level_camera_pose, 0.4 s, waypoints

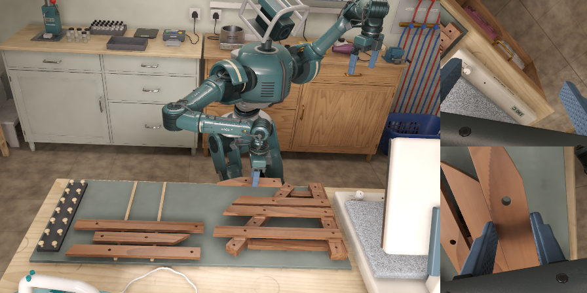R 168 846 1085, 0 100 0, -2 0 100, 37. L 544 500 1331, 0 100 0, 81 0 59, 110. Base. Camera 952, 3 55 84, 100 -5 0
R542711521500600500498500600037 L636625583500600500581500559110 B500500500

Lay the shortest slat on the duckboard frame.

R572715530500600500498500600027
